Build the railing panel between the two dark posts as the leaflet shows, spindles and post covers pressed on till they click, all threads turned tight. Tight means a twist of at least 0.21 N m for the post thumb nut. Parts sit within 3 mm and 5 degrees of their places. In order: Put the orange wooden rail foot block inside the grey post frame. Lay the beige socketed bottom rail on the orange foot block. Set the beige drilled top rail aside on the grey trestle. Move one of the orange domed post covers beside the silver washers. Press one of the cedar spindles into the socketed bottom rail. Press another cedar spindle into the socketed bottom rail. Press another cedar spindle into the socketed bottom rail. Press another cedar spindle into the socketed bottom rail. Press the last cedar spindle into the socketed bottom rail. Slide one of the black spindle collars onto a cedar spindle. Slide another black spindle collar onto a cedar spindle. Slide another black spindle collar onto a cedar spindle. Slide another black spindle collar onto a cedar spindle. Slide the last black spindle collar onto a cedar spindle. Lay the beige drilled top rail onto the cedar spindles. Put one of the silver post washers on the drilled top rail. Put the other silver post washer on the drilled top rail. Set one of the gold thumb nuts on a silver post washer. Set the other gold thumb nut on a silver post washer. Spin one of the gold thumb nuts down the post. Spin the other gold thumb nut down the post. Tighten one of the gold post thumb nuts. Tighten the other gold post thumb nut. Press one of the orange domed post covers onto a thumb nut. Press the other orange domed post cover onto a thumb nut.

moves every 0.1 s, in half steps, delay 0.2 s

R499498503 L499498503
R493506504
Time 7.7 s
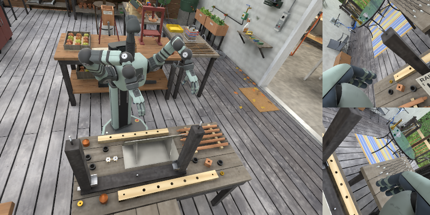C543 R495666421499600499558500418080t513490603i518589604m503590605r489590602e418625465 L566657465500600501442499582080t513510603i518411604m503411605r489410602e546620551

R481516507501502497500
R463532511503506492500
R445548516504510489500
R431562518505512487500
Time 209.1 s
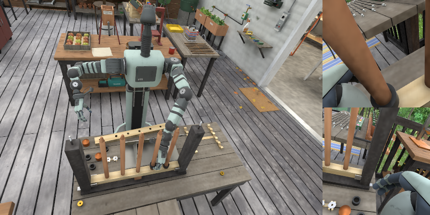C543 R414714440548587492483500401065t513500604i520578605m505578605r492534555e380687532 L525757389456590496471490595036t513484604i520436605m505436605r492464547e565667464

R514530497502512499500t500507500i500497500m500497500 L501494502t500501500i500501500m500501500
R524554495503522501500t500501500i500499500m500499500 Li500499500m500499500
R531574491503528501500i500499500e512520501 L502492504i500499500
R539590490503534501500e506508495 L502478504t500501500i500498500m500498500e508490503
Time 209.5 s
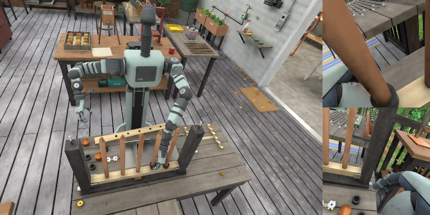C543 R415717440548587490479500402062t513502604i520578605m505577605r492534555e380688532 L525757389456590496471490595037t513485604i520435605m505436605r492464547e565667464

R542598491505538502500e497504486 L501458502i500498500e512476503
R541596493505538502500e496510473 L501438502t500505500i500495500m500495500
R537586493504534500500e500522469 L501422502t500507500i500493500m500493500r500501504
R530576494504530500500e509534469 L501418502i500495500r500502505
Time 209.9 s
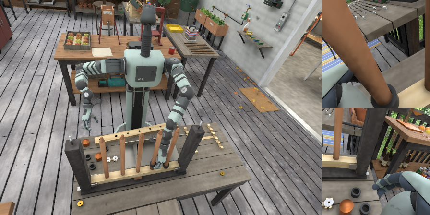C543 R423736437544588482457503410062t513502604i520577605m505577605r492534555e381691531 L525752389456590496471490595040t513487605i520434605m505434605r492464547e567664464

R529568495503526501500e519544471 L501420502r500502506
R529562495503524501500e520546468 L501426502r500501504
R527560496503522501500e521544461 L501426502r500501504
R527560496502522499500e528550457 L501422502
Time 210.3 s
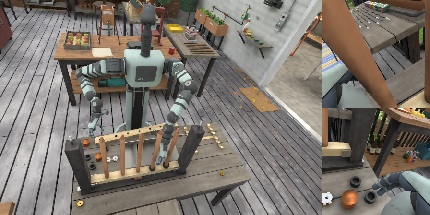C543 R429752434539589476438505421062t513502604i520577605m505577605r492534555e383697525 L525736389456590496471490595052t513493605i520428605m505428605r492466552e570652465

R527566496502522499500e535556454 L501414502
R525568497503520501500e541554456 L502406504500500500500
R523568498503518501500e547552464 L501396502
R520564499502514499500e541542474 L501386502
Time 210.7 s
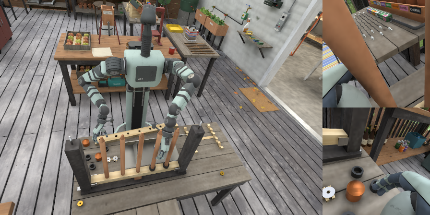C543 R433764433535589472428507431062t513502604i520577605m505577605r492534555e388707517 L525722388456590496471490595053t513494605i520428605m505428605r492467555e572642468

R515554499502510499500e528528475 L502380504
R507536501500506500500e518516482 L502374504
R503522501500504500500 L500376504
R501510502 L498378510
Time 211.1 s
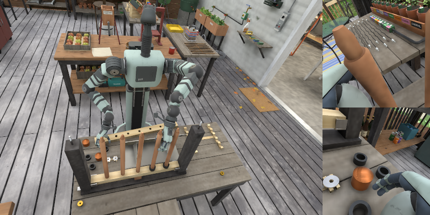C543 R437778432531590470420507440062t513502604i520577605m505577605r492534555e396716510 L525700388456590496471490595053t513494605i520428605m505428605r492467555e572629473

L496384520
L492400539
L490420563498500501500
L496450587499500503500
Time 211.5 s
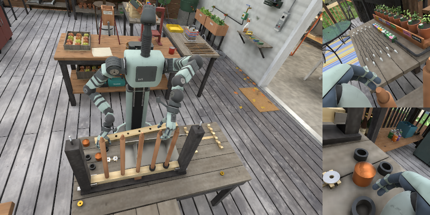C543 R437783431530590469419508442062t513502604i520577605m505577605r492534555e397717510 L525672390457590496470490595053t513494605i520428605m505428605r492467555e569617479

L503474601500500504500
L522500605499500507500
L543520602498500510500
L566534590498498510500e602530564
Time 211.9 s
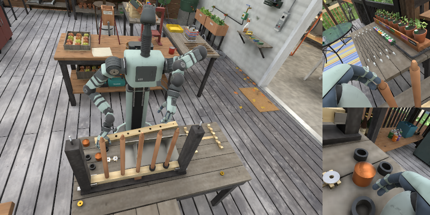C543 R437783431531590469419508442062t513502604i520577605m505577605r492534555e397717510 L523660406455589495470491595053t513494605i520428605m505428605r492467555e576608491

L583544580498496510500
R500498500 L592552571497496508500
L592554566497496508500
L591554564496496506500
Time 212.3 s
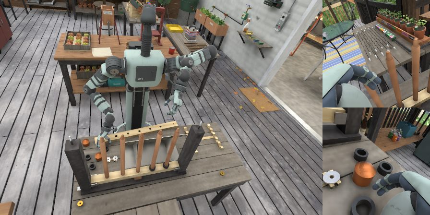C543 R437782431531590469419508442062t513502604i520577605m505577605r492534555e398717510 L536666425449586492469491595053t513494605i520428605m505428605r492467555e596613505

L591556564496494506500
L592558566495492504500
L590558570495492504500
L586558572497492504500
